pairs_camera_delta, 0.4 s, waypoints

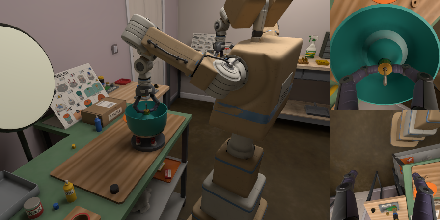R 328 -274 1301, 1 90 44, -62 36 -70, 126, tips 0 -74 146, 0 74 147. L -89 15 1013, 1 90 44, 96 -14 26, 23, tips 0 20 130, 0 -19 131. Base. Camera 1495, -1 -90 -45

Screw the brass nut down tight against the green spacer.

R: position x=+0 y=+0 z=+0 | L: position x=+0 y=-1 z=+0 rotation rx=+0.0 ry=+0.0 rz=+0.0 grip=+4 thumb thumb_x=+0 thumb_y=+3 thumb_z=+0 index index_x=+0 index_y=-3 index_z=+0 | base forward=+0 left=+0 turn_left=+0.0
